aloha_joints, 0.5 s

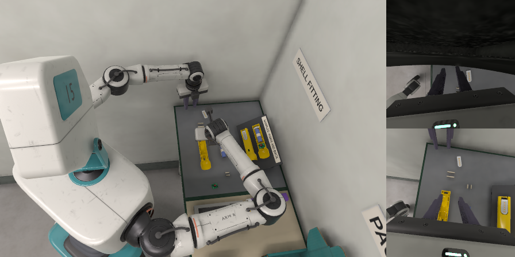R joints 87 40 -94 105 -104 64 25, 518 -97 56, 29 26 -92, 67 -74 1, 50. L joints 93 -1 -109 38 101 -81 94, 621 71 51, 7 8 -99, 82 -57 1, 32. Torso joints 292. Base. Camera -11 -342 1043, 46 28 -85, 59 -81 5
[1.628, -0.023, -1.907, 0.667, 1.767, -1.412, 1.638, 0.25, 1.518, 0.699, -1.643, 1.825, -1.807, 1.115, 0.439, 0.39, 0.292, 0.000, 0.000, 0.000]

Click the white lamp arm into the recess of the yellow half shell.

[1.626, -0.026, -1.906, 0.658, 1.768, -1.415, 1.633, 0.25, 1.515, 0.700, -1.640, 1.819, -1.799, 1.111, 0.431, 0.39, 0.292, 0.042, -0.001, -0.046]
